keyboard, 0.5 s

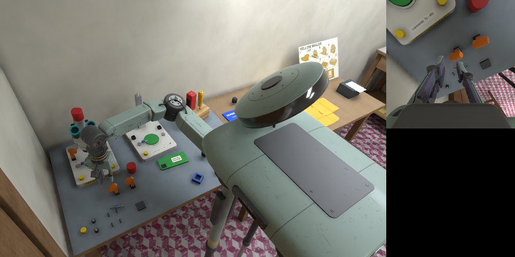R -306 908 625, 0 100 1, 100 0 -1, 26. Base. Camera 1036, 4 69 72, 100 -6 0

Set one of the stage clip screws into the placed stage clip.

> a36 f35 s101 q18
